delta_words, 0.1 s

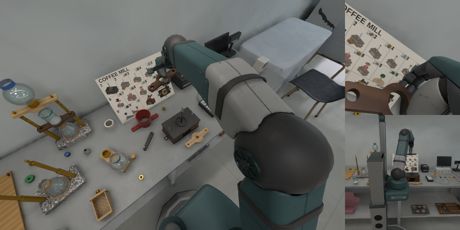R -44 449 490, 0 100 1, -35 -1 94, 60, tips 15 10 125, 21 85 125, 4 85 125. Base. Head 50 57. Camera 788, 0 84 54, 100 0 0

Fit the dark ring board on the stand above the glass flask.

R right 1 up 1 tipaway 0 close 15t502530495i499480497m500490499 B494500499
